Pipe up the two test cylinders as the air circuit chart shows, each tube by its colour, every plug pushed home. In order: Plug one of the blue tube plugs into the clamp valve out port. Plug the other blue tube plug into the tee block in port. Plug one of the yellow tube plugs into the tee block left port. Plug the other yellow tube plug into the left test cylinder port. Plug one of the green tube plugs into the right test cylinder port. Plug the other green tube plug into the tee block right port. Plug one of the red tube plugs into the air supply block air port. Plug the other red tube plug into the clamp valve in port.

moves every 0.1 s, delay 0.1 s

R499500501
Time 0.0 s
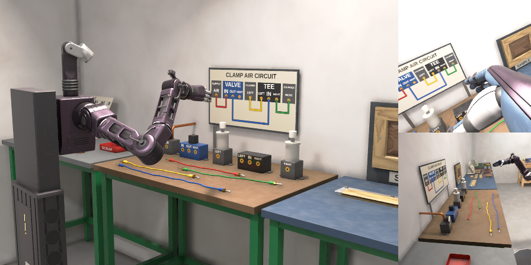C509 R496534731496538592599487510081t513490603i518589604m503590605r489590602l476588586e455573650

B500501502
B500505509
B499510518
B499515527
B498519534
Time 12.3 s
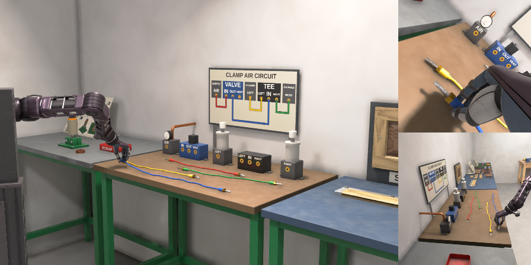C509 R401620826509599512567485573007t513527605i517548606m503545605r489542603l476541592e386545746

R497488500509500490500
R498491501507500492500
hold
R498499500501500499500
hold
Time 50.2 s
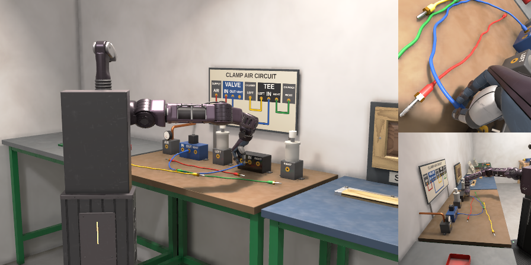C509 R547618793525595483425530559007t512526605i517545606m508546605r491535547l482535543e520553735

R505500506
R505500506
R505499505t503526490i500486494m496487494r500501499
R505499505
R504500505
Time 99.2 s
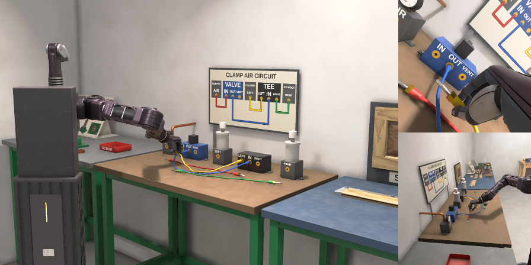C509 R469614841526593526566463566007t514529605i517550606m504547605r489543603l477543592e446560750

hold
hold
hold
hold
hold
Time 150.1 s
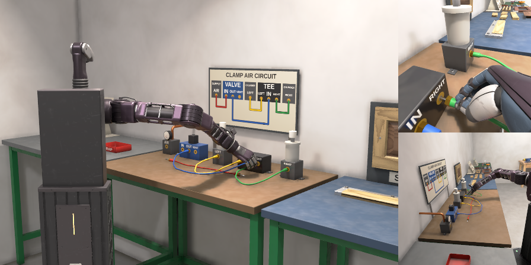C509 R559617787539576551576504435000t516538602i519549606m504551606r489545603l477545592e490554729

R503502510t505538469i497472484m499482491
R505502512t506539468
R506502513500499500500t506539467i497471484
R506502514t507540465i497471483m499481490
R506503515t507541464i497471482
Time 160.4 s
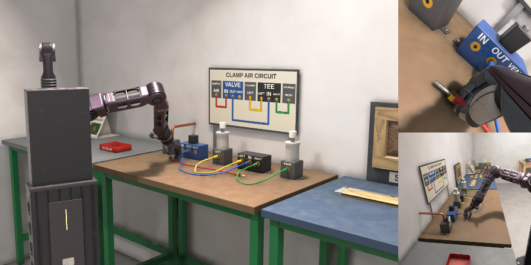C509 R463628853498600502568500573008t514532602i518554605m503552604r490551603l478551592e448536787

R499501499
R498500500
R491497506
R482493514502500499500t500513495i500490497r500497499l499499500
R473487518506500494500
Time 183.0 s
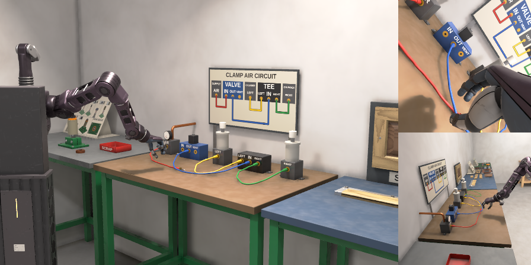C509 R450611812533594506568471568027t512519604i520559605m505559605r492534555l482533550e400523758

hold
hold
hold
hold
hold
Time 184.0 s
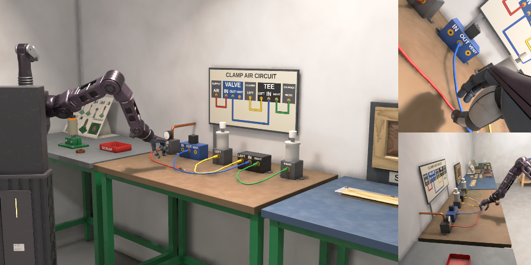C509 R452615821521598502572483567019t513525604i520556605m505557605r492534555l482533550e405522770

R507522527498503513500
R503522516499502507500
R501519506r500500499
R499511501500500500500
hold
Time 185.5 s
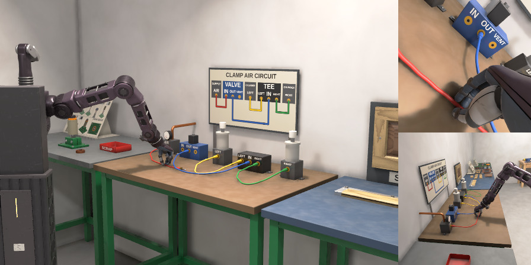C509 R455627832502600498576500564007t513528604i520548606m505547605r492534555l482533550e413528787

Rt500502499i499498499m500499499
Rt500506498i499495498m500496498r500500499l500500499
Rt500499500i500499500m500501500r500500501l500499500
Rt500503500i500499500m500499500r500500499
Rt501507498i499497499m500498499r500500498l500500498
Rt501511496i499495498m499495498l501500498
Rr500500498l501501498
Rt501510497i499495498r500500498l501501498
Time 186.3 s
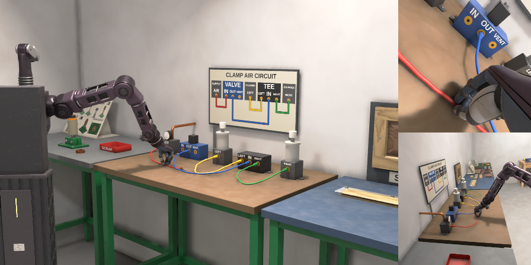C509 R455627832502600498576500564001t513532604i520545605m505546604r492534553l482532548e413528788

R498500501r500500498
R491500507500499500500r500500498l500500498
R483499514500498500500r500500498l500500498
R479499518500497500500t501509497r500500498
R478499519500497500500t501508497r500500498l500500498
R477499520500497500500t501507498i499496499m500497499r500501498l500501498
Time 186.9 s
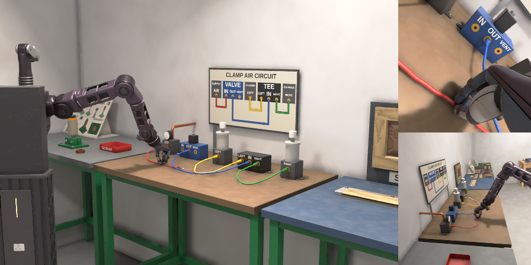C509 R449627837502600498575500566001t513532604i520545605m505546605r492534550l482533545e413527789

R477500520500497500500t501506498l500501499
R477500519500497500500
R476499517500496500500t500505499i500497499m500497499r499501500e501500510
R475499509500496500500t500503499i500498499m500498499r500501501l500500501e500498505
R474500500500496500500r500500502l500500502
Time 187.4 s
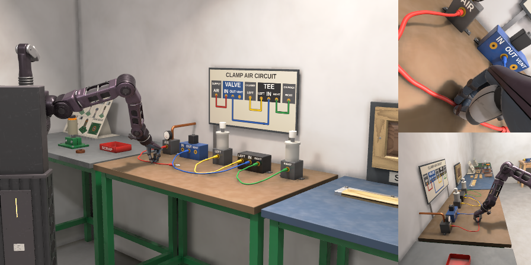C509 R437627846502600498571500571001t513532604i520545605m505546605r492535548l482534543e413527794

R477499488500497500500t500502500i500499500m500498500r500500502
R481499480500497500500m500499500r500499502l501499502
R484500478500497500500r500499502l501499502
R487500481r500500502
R492500489500499501500m500498499r500500502l500500502
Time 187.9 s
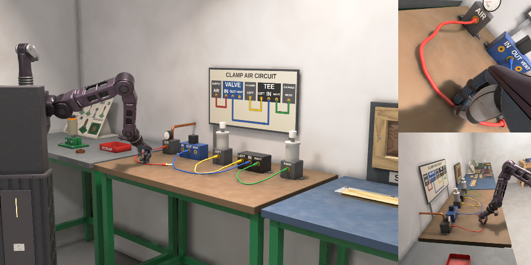C509 R426627840502600498566500575001t513531605i520545605m505546605r492534551l482533546e412525790

hold
hold
Rr500500501
hold
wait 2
R500501500l500500501
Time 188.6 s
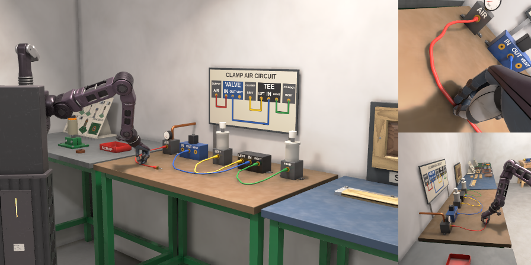C509 R425627837502600498565500576001t513531605i520545606m505544605r492534554l482533548e412524787

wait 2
Rt500501500i500499500m501501501
Rt500496500i500505500m501507501r500500501
Rt500490500i500512500m500513501l500500501
Rt500489500i500513500m500513500r500500501
Rt500491500
Rt499493500i500506500
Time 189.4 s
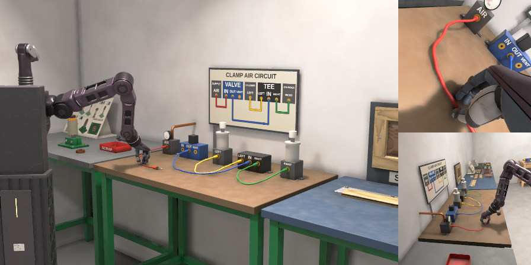C509 R425627837502600498565500576018t513525605i520554605m505555605r492534555l482533550e412525787

Rt499495499i500504500
Rt500499500i499504500
Rt500501500
hold
hold
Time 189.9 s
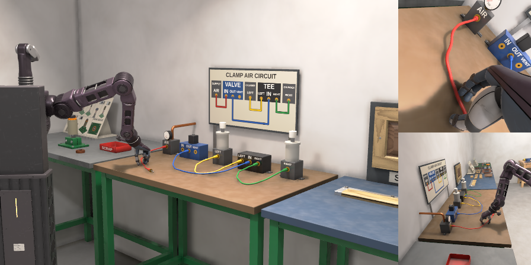C509 R425627837502600498565500576029t512518605i519561605m505559605r492534555l482533550e412525787

Ri501500500
Ri501499500
hold
R499494500i500499500
R499484500500500499500i500499500
R501474494500499498500i500499500
R505468484500499496500
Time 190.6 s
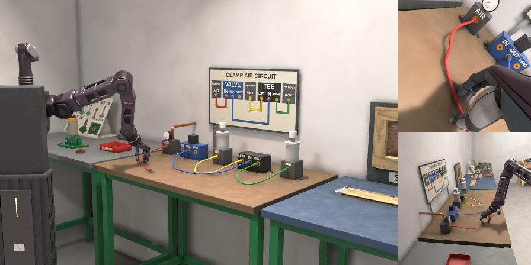C509 R425624837502600498565500576028t512519605i520560605m505559605r492534555l482533550e411522787

R510467474501498493500
R513469467501498491500
R515475462501498490500
R517484458501497489500
R518494458501497489500e480512454
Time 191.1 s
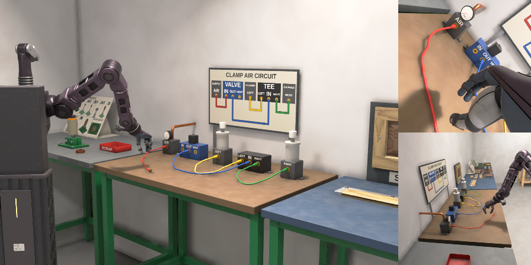C509 R431608823515599500562490578027t512519605i520559605m505559605r492534555l482533550e399510770

R516504461501497490500e484521458
R512509469501498492500
R509509477500499494500
R505506485500499496500
R502502494
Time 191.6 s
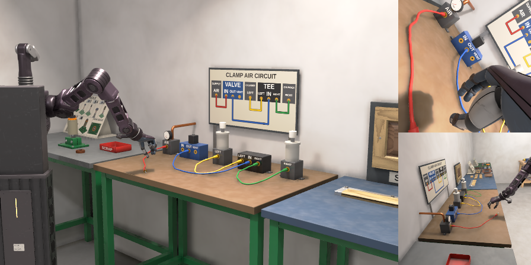C509 R440610804531595504556479580027t512519605i520559605m505559605r492534555l482533550e390520749

hold
hold
hold
hold
hold
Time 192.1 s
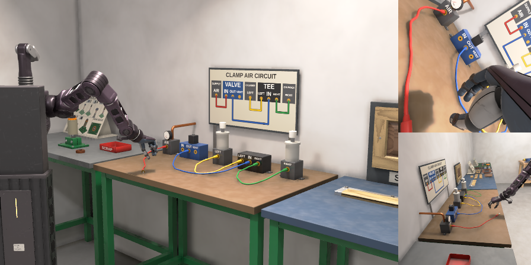C509 R441610802533594504555478580027t512519605i520559605m505559605r492534555l482533550e389522747

R498499502
hold
hold
hold
R497502500500505502500
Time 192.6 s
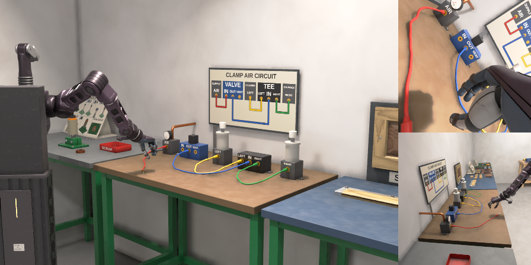C509 R440610802533594504555478580027t512519605i520559605m505559605r492534555l482533550e389522747

R495505500500510504500
R493508501501514506500
R492510500501518508500
R490512499502520509500
R490512499502521510500e514496522
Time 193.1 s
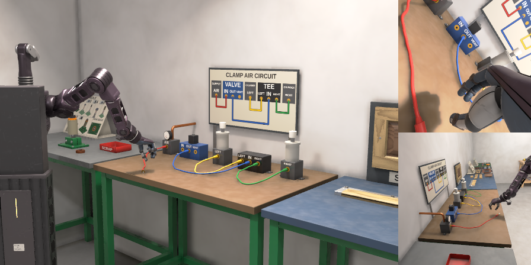C509 R438614802524597499572482567027t512519605i520559605m505559605r492534555l482533550e394519754

R490512499501522510500
R490513499501522509500
R491514499502519508500
R492515499502517508500
R494517500501511506500
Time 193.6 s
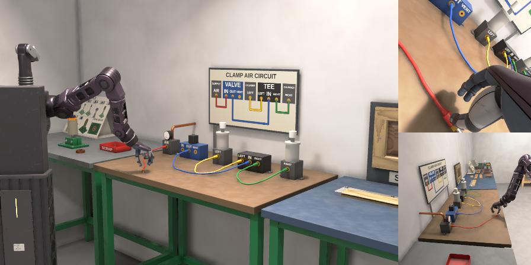C509 R433621801506600497594495534027t512519605i520559605m505559605r492534555l482533550e400519763

R497517501500505502500
R499512501
hold
R499501500499500500500
hold
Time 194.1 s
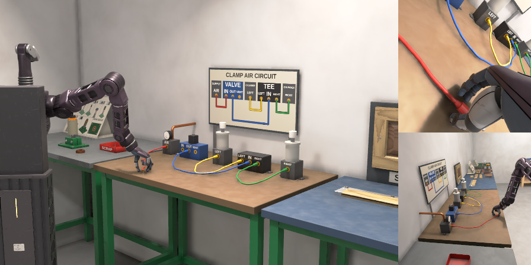C509 R431627800501600498597500524027t513519604i520560605m505559605r492534555l482533550e404524765

R499501501500500500500
Rt500505500i500495500m500495500
R499501500
R500500500t500505500m500495500
Rt500505500i500495500m500495500
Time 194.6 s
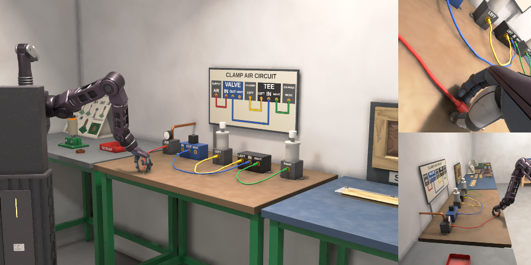C509 R431627800500600497597500523022t513521605i520557605m505555605r492534555l482533550e404524765

Rt500505500i500495500m500495500
Rt500506500i500495500m500495500
Rt500507500i500495500m500495500
Rt500507499i500495500m500494500
Rt500502499i500495500m500500499
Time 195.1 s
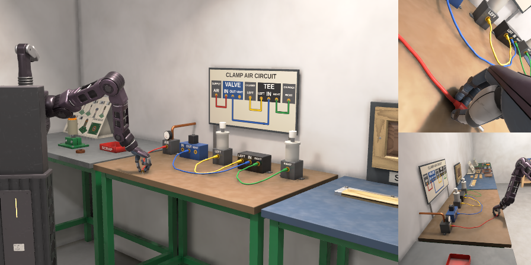C509 R431627800500600497597500523011t513525605i520549605m506549606r492534555l482533550e404523765

Ri500495500
Rt501514496i498496498m499493497l501500499
Rt502523493i497493496m499489496r500500498l501500498
R499499501t503529489i497489495m499486494
R499491501500500498500i498489495r500500498l500500498
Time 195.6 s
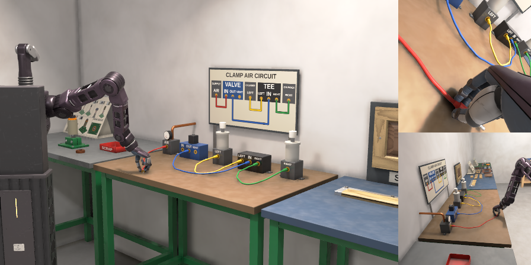C509 R431627800500600497597500523008t512527605i520547605m505548606r492534554l482533549e404523765

R499483501500500496500r500500498l500500498
R497480500500500490500i497488495r500500498
R496481500501500485500r500500498l500500498
R497483501501500483500
R497485501501499484500r500500498l500501498e498507493
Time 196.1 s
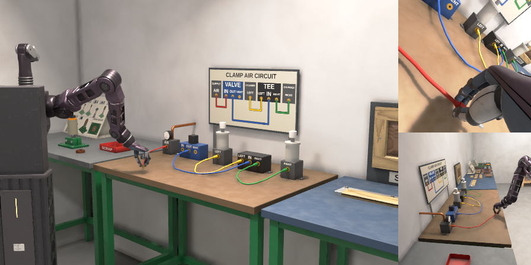C509 R431620800514599498596487523007t513528605i520547605m507549606r492534551l482533546e400521761

R498488501501499487500
R498491501501500491500r500500498l500501498
R498495501501500495500
R498498501500500498500
Rr500501499
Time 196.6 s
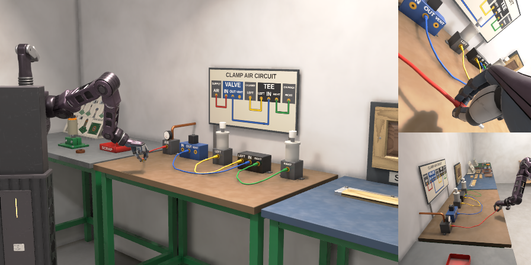C509 R431614800534594500591467523007t513528605i519547605m507549606r492534548l482535543e399524758

hold
B500499501
B497492510
Rr499501499 B493480527
B489467544
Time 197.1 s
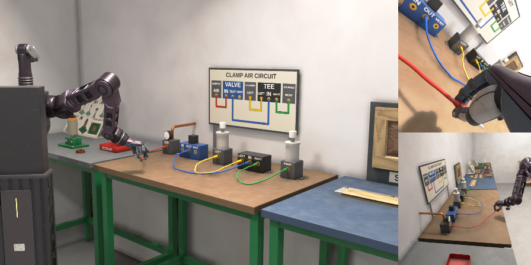C509 R431613801535594500591466524007t513528605i519547605m507549606r492535548l482535543e401524759

B487459555
B486455559
B487458555
B489467543
B493479528
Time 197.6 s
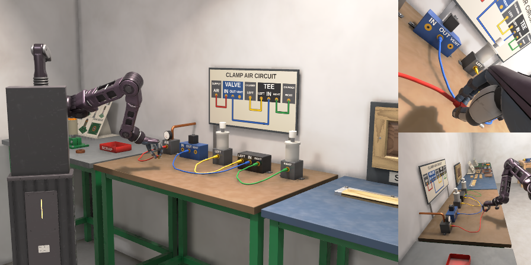C509 R448614821533594507585467541007t512528605i519547605m507549606r491536547l482535543e425524774

hold
R496498500
hold
hold
hold
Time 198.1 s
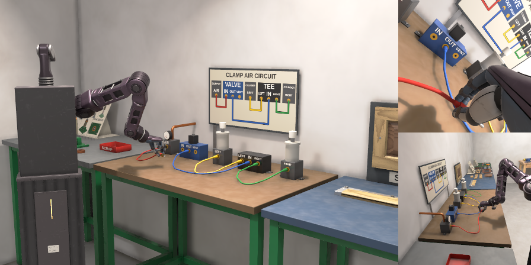C509 R449613827534594508582466545007t512528605i519547605m507549606r491536547l482535543e430524778

hold
hold
hold
R499498503498495500500
R501498507496490501500
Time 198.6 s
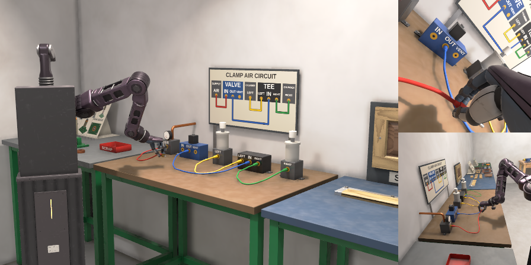C509 R450614827533594509583467545007t512528605i519547605m507549606r491536547l482535543e430524778

R502497510494485501500
R502497512492481501500
R502496513491478501500
R502496514491477502500
R502496514491477502500
